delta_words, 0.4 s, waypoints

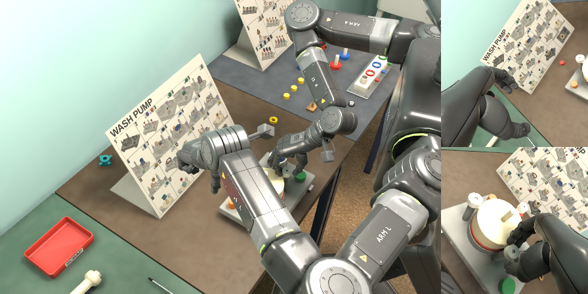R 191 981 844, 1 100 0, -98 1 19, 26, tips 13 26 124, 25 65 125, 6 68 126, -10 41 58, -22 41 52. L -28 784 659, -1 100 0, 50 0 -86, 62, tips 15 -8 124, 24 -85 125, 7 -85 125, -10 -41 66, -22 -39 60. Base. Camera 1927, 0 72 69, 100 -1 0

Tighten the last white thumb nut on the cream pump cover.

R left 1 away 1 tipnear 1 ccw 52 open 5t502500501i499505500m500500500r500499508l501498507 L away 1 tipaway 0 open 1t500500500i500500500m500500500r500500500l500500500 B500500500
